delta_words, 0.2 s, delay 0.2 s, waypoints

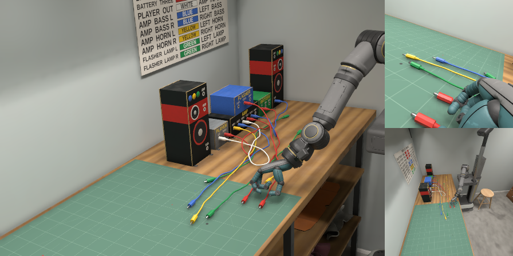R 153 645 1131, -26 85 -46, -89 -3 45, 11, tips 15 23 91, 14 56 91, 5 36 62. Base. Camera 664, -3 35 93, 100 7 0

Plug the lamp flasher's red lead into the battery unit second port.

R left 10 down 24 near 16 ccw 1 close 1t501500500i500500500m500500500 B500500500
